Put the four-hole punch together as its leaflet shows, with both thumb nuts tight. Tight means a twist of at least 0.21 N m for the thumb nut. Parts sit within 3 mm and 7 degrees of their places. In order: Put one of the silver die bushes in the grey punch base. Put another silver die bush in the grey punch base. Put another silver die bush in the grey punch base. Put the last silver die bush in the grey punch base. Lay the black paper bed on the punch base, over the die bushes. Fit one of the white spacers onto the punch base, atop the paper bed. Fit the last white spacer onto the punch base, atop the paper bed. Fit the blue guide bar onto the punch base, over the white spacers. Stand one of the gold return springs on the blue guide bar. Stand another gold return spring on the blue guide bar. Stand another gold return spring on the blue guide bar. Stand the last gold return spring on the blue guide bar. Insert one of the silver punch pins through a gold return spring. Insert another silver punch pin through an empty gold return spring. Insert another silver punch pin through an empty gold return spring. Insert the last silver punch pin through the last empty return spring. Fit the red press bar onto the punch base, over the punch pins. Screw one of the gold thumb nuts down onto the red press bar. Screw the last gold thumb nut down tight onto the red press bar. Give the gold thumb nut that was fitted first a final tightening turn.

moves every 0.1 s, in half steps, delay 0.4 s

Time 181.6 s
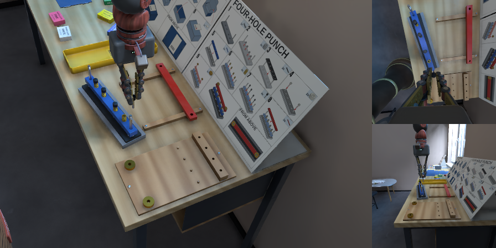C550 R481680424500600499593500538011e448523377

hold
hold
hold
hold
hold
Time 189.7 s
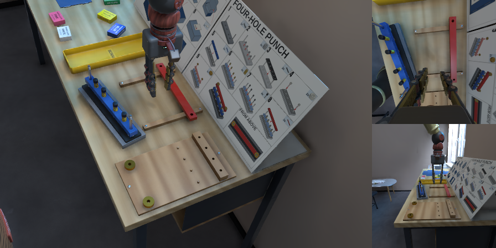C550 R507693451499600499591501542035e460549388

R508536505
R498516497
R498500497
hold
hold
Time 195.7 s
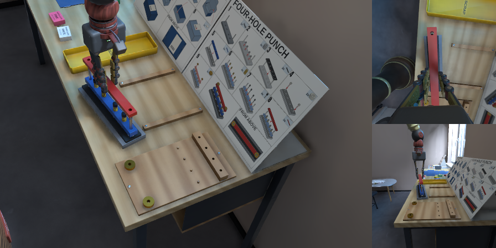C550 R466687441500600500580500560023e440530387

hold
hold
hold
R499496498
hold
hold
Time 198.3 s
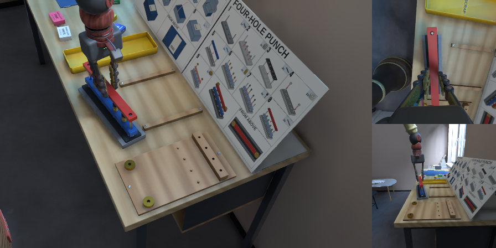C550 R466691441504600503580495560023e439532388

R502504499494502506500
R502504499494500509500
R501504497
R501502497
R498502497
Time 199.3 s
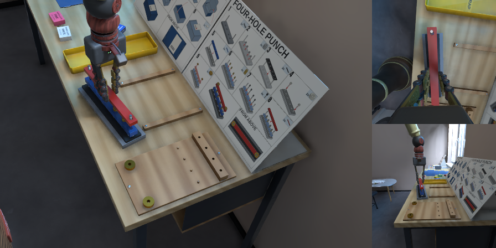C550 R466695441500600500580500560023e441537390

hold
hold
R500496496
hold
hold
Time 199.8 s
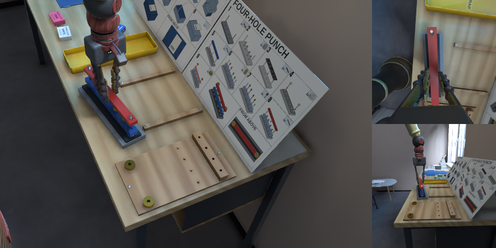C550 R466695441499600500580501560023e441537390

R500496496500500500514
R500496496500500500511
hold
hold
hold
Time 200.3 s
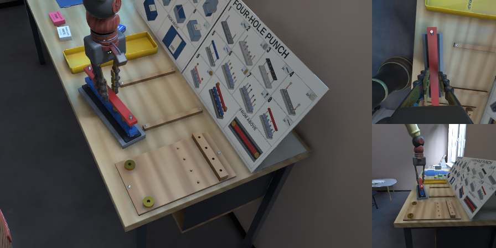C550 R466695441500600500580500560023e441537390

hold
hold
hold
R499494498
R500478496500498500500
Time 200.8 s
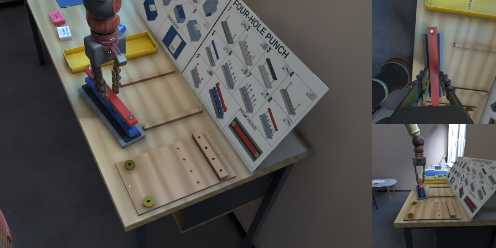C550 R466695441500600500580501560035e441537390

R502460492500494500500
R511454469502484499503
R520458442500474500500
R527472422500466500500
R533482418500464500500
R533492413498462501500
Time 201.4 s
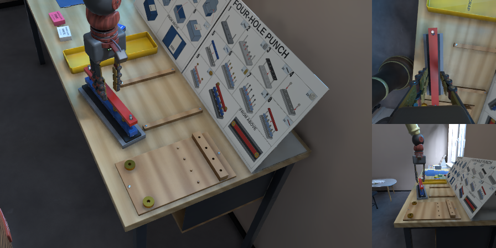C550 R466690440500600500578500563035e441531387

R534494415500462500500
R532502412499464498500
R530510413499464498500
R529522418499462498500
R528538424499462498500
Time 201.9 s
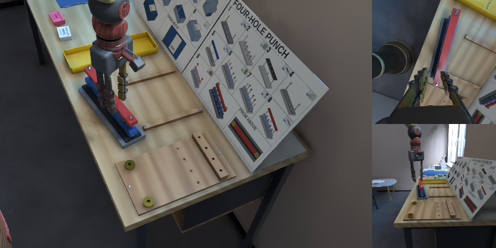C550 R474685419499600500554500584038e448523375

R522558441499464498500
R516570457499466498500
R507564477499474498500
R502548492500484500500
R499524498
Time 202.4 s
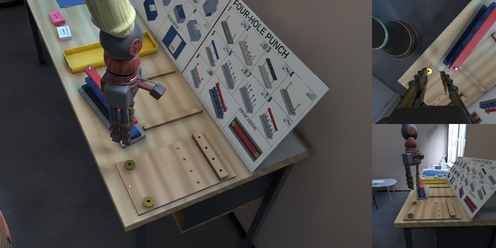C550 R483692398500600500522500598038e458527368

hold
hold
hold
hold
R501498497500498500500
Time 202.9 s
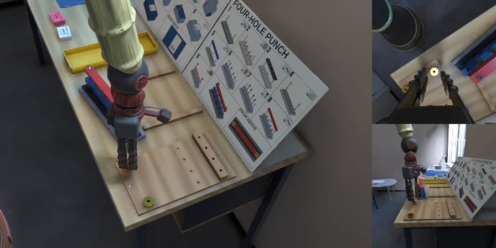C550 R484705394499600500505500600038e462536370

hold
hold
hold
R499512498
R498526501
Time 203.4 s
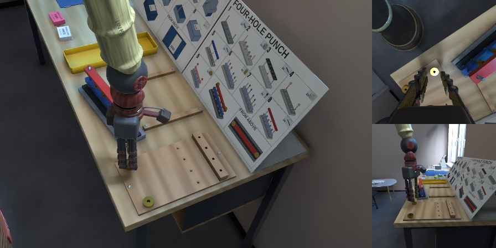C550 R484705394500600500505500600038e462536370

R497530499
R500522500
hold
R499500498
hold
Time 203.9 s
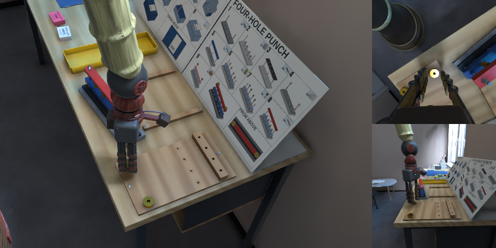C550 R484710394499600500505500600038e463541371

R498498497500500500479
hold
hold
hold
R501496497
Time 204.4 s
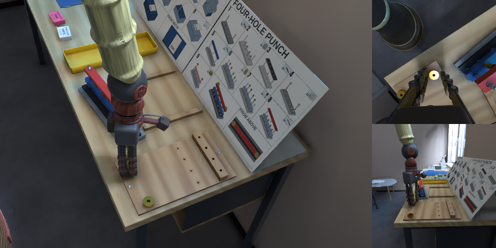C550 R484712394500600500505500600038e463542372

hold
hold
hold
hold
hold
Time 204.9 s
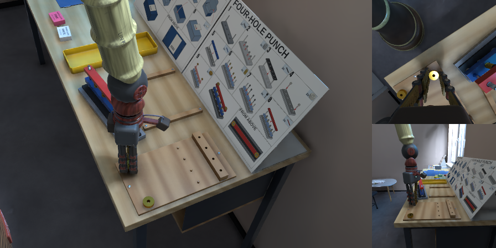C550 R484712394500600500505500600026e463542372

R499496498
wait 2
R499476498500498500500
R497452499500494500500
R495424508502484499500
R489408516500476500500
R479404534498470501500
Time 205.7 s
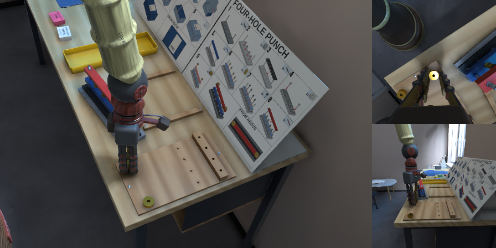C550 R484712394499600499505501600025e463541372

R468414551498470501500
R460432568498470501500
R456446580501470502500
R451462587501470502500
R449474589501468502500
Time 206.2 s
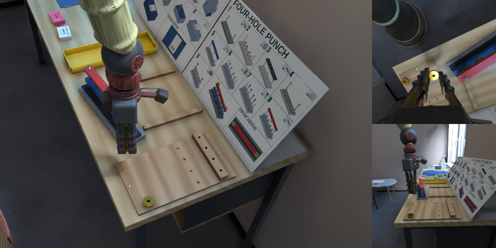C550 R481691400500600500485500599025e453523370

R447486588501468502500
R446490591501470502500
R446496591501470502500
R447498592503470501500
R448500590503470501500
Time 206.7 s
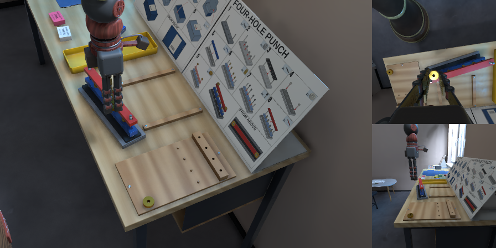C550 R468681422500600499458501591025e441520378

R448500587503472501500
R451502580503474501500
R459506570503476501500
R474514545502484499500
R487520520500492500500
